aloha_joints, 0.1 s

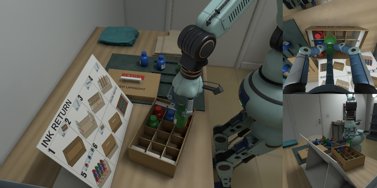R joints -40 22 102 -6 51 -3, 370 312 186, 1 0 -100, 69 72 1, 21, tips 0 -18 146, 16 10 146, -16 9 146. Torso joints 297. Base. Camera 418 824 732, 13 -71 -69, -98 -17 -1
[-0.703, 0.379, 1.779, -0.103, 0.892, -0.047, 0.15, 0.000, -0.018, 0.146, 0.016, 0.010, 0.146, -0.016, 0.009, 0.146, 0.297, 0.000, 0.000, 0.000]

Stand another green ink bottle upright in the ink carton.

[-0.701, 0.390, 1.780, -0.101, 0.885, -0.048, 0.05, 0.000, -0.011, 0.143, 0.007, 0.004, 0.141, -0.007, 0.004, 0.141, 0.297, 0.000, 0.000, 0.000]
